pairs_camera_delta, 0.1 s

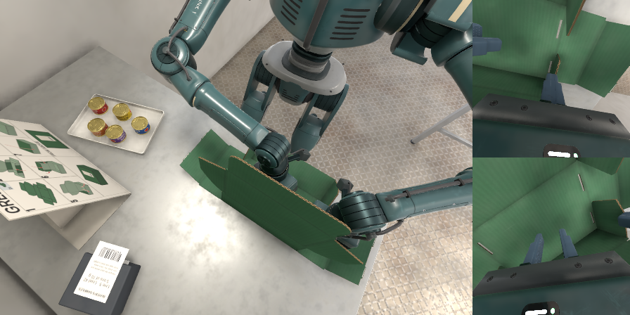R 116 107 638, 18 59 79, 61 56 -56, 33. L 203 191 569, -7 45 89, 83 52 -19, 0. Base. Camera 670, 6 -43 -90

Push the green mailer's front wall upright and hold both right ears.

R: position x=-7 y=-20 z=-2 rotation rx=+3.8 ry=+2.2 rz=+8.1 grip=+10 | L: position x=+2 y=+3 z=+9 rotation rx=+0.9 ry=+0.5 rz=-0.3
